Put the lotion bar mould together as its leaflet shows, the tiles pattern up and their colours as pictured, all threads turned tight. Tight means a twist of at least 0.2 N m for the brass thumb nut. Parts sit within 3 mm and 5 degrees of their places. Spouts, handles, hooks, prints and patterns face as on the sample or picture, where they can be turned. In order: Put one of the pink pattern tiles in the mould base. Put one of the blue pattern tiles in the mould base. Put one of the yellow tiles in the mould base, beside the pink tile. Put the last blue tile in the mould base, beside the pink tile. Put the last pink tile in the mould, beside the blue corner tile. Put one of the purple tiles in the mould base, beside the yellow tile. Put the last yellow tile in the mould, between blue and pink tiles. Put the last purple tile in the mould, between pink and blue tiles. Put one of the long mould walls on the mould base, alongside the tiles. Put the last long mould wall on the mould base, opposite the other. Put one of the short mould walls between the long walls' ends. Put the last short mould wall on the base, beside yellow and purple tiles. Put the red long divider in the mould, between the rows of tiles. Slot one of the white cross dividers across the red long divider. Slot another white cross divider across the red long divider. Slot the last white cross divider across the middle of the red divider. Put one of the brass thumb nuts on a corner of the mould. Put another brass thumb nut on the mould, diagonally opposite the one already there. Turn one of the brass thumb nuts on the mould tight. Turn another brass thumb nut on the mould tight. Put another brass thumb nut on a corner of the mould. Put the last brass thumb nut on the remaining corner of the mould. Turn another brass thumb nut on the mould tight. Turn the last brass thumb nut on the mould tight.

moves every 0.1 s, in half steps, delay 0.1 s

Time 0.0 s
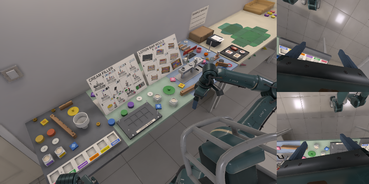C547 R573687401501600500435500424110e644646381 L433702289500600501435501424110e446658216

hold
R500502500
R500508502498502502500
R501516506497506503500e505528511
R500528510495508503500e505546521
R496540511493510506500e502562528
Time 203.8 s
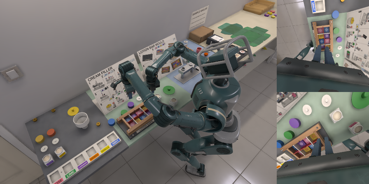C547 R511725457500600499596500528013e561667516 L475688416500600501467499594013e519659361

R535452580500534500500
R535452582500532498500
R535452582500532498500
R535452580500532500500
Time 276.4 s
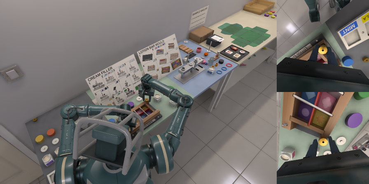C547 R501747456500600500400500504036e555693405 L469747395500600499407500537027e395684385

R500502500500398500500 L499496506502602500500
R500500500500404500500 L499494506502594498500
R500500500500442500500 L499494506502558498500
R500500502500480500500
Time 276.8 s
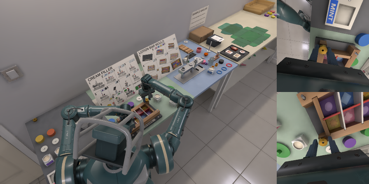C547 R501747456500600500417500444036e555695405 L469747395500600500448500585027e395687386

L501494506500504500500
hold
hold
R500500500500500500487 L499494506502498498510
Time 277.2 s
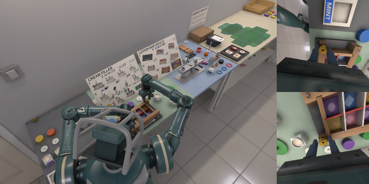C547 R501747456500600500418500442036e555695405 L469747395499600499450500586027e395687386

hold
L500498502
hold
L502502498500492502500
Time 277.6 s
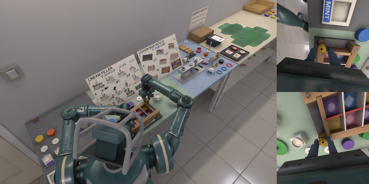C547 R500747456500600500418500442028e555695405 L469746396500600500449500586037e394687386

R500500500500500500492 L502500498500456502500
R500500500500508500500 L500500500500418500500e503484497
R500500500500544500500 L500500500500402498500
R500500500500582500500 L500500498500398500500
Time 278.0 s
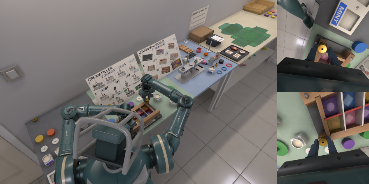C547 R500747456500600500411500455028e555695405 L469747395500600500413500549037e395684386

R500500500500600500500 L500500500498398500500
R502500500500602500500e500494500 L500500500500398500500
R502500502500602500500 L500500500500398500500
R502500502500602500500 L500500500500398500500e503476493
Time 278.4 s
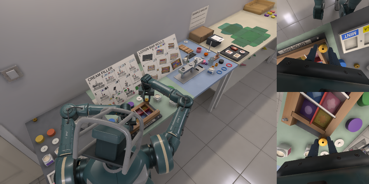C547 R500747456500600500405500530028e555694405 L469747395500600500404500473037e396681385

R502500502500602500500 L500500500500398500500
R502500502500604500500 L502498500500396500500
R504500501500604500500e500492500 L502500500500398500500
R504500499500604500500 L500500500500398500500
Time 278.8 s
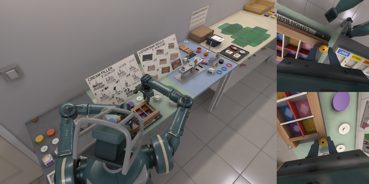C547 R500747456500600500454500589028e555693405 L469746395500600500451500413037e397676384

R504500499500602500500 L500500498500398500500
R504500499500602500500 L502500498500398500500
R504500499500602500500 L500500500500398500500e510472490
R504500499500602500500 L500500500500400500500
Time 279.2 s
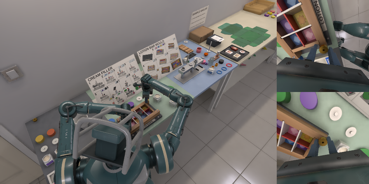C547 R500747456499600500529500596028e555693405 L469747395500600500527500404037e398671382

R503500497500604498500e498492500 L500500500500398500500
R503500497500602498500 L500500498500398500500
R503500497498602500500 L500500498500398502500
R503500497498604500500 L502500500500398502500
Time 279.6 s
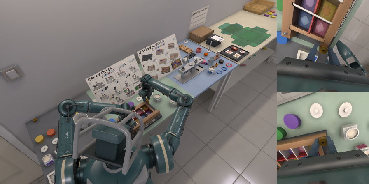C547 R500748457500600500589500546028e555692405 L469747395500600500587500451037e401665379

R503500497498602500500 L502498500500398500500e519468483
R503500497498602500500 L500500498500396500500
R501500496498604500500e498490500 L500500498500398500500
R501500496498604500500 L500500500500398500500
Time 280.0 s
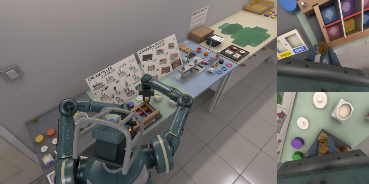C547 R500748457500600500595500470028e555691404 L469746395500600500596500527037e405658376

R501500496498602500500 L500500500498398502500
R502500498498600500500 L500500498498400502500
R502500498498602500500 L500500498500398502500
R500500498500602500500 L500500500500406500500
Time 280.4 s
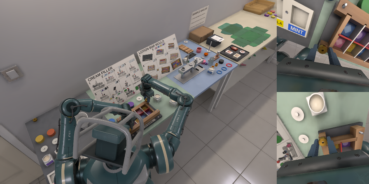C547 R501748456500600500546500411028e555690404 L469746395500600500548500587037e410652371

R500500498500602500500e500490498 L502500500500442500500
R500500498500602500500
R500500498500602500500 L500500500500498500500
R500500500500594500500
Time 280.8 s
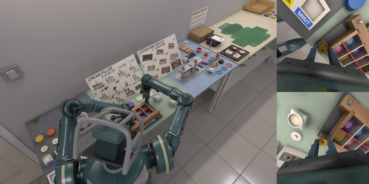C547 R501748456500600500470500404028e554689404 L469746395500600500524500597037e412650369

R500500500500560500500
hold
hold
hold
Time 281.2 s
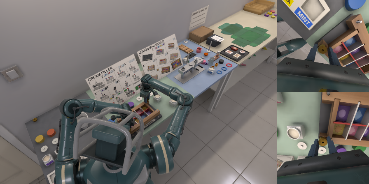C547 R501748456500600500446500416028e554689404 L469746395500600500524500597037e412650369

R500500500500500500510 L498500500500500500486
R500500500500500500508
L500500500
hold
hold
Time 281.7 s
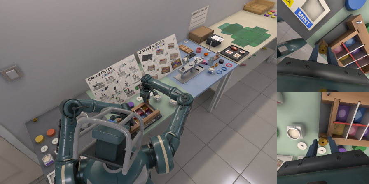C547 R501748456500600500446500416036e554689404 L469746395500600500524500597027e412650369

L500500500500500500494
R500500500500476500500
R500500500500436500500
R500500500500408500500 L500500502500524500500
R500500500500398500500 L500500502500566500500
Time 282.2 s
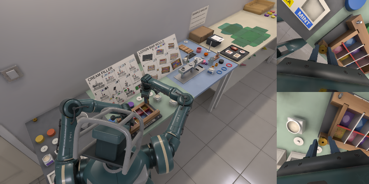C547 R501748456500600500486500401036e555690404 L469746395500600500532500595027e411651370

R500500500500398500500e500498500 L502500502500592500500
R500500500500398500500 L500498502500600498500
R500500500500398500500 L500498502500602498500
R500500500500398500500 L500498502500604498500
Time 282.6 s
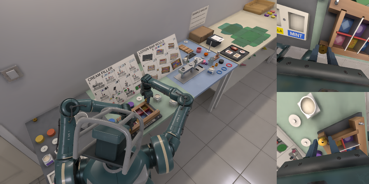C547 R501748456500600500560500420036e555690404 L469747395499600500588501548027e406657375

R500500500500398500500 L500498502500602498500
R500500500500398500500 L500498502500602498500e481524515
R500500500500396500500 L500498502500604498500
R500500500500398500500 L500498502500602498500
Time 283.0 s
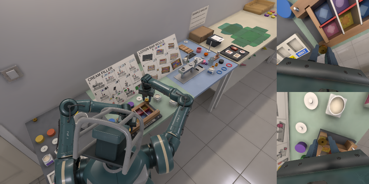C547 R501747456500600500599500486036e555691404 L469747395499600500596501472027e402663378

R500500500500398500500 L500498502499602496500
R500500500500396500500 L498498502499602496500
R500502500500398500500e500500500 L498496502500602498500
R500500500500398500500 L498496502500602498500
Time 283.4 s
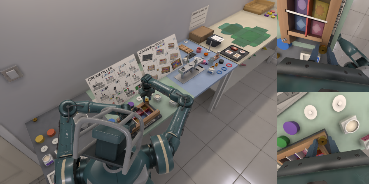C547 R501748456500600500580500560036e555692405 L469747395500600500548501412027e399670381

R500498500500398500500 L499496504500602498500
R500502500500398500500 L499496504500602500500
R498502500500398500500 L499496504500602500500e493518506
R498500500500398500500 L499496504500602500500
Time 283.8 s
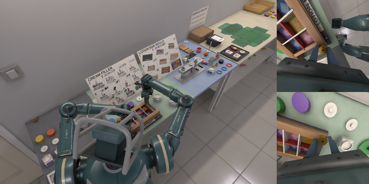C547 R501748456500600500514500599036e555693405 L469747395500600500472500404027e397675383

R500500500500398500500 L497496505500604500500
R500502500500398500500e500498500 L497496507500604500500
R500500500498420500500 L497496507500602500500
R498500502498462500500 L499496506500600500500
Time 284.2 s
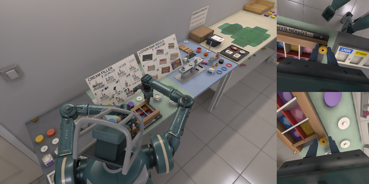C547 R501747456500600500446500584036e555693405 L469747395500600500412500453027e396680385

R500502502 L499496506500602500500
L499496506500602500500e498510502
R500500500 L500496508500602500500
L500496508502602500500
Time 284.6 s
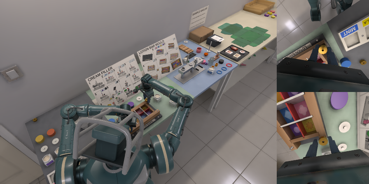C547 R501747456500600499442500582036e555693405 L469747394500600499404500529027e395684386

L500496508502602500500
L500496508502602498500
L502496508502580498500
L502496508502538498500
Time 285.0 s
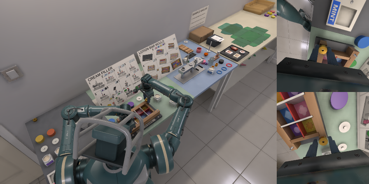C547 R500747456500600499443500582036e555693405 L469747395499600499447500585027e395688386

hold
hold
R500502500500500500487 L501496506502498500510
hold
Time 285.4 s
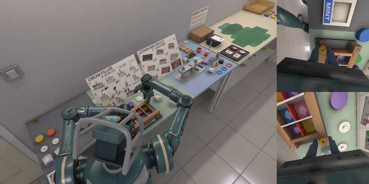C547 R500747456500600499443500582034e555693405 L469747395499600500451499587032e395687386

L500498502
R502500500
L500500498500492498500
R502500500500500500492 L502500498500456498500
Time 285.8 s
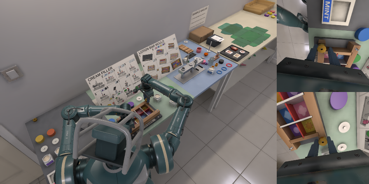C547 R500748456500600500443500582028e555693405 L469747396500600500448500586037e394687386

L502500500500418500500e503482497
L502500500500402500500
L500500500500398500500
L500500498498398500500
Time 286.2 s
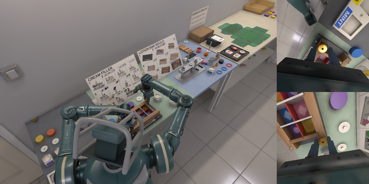C547 R500748456500600500442500582028e555693405 L469747395500600500405500532037e395684386

L502500500498398500500
L500500500500398500500e505478495
L500500500500398500500
L500498500500398500500
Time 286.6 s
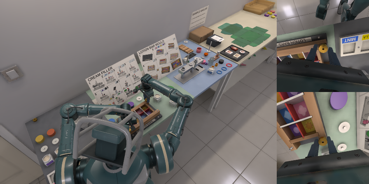C547 R500748456500600500442500582028e555693405 L469747395500600500410500457037e396680385

L500498500500396500500
L500500498500398500500
L500500498500398500500
L500500500500398500500e508474492
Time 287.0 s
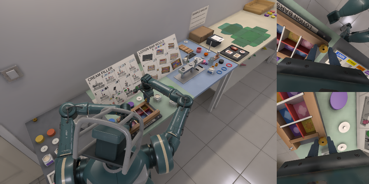C547 R500748456500600500442500582028e555693405 L469746395500600500468500405037e396676384

L500500500500398502500
L502500500500398500500
L502500500500398500500
L500500500500396500500
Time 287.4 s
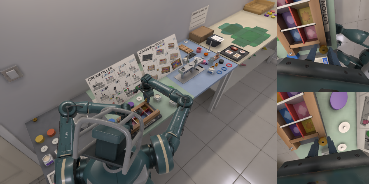C547 R500748456500600500442500582028e555693405 L469747395500600500544500410037e398671382

L500500500500398500500e511470487
L500500498500400502500
L500500498500396502500
L500500500500398500500
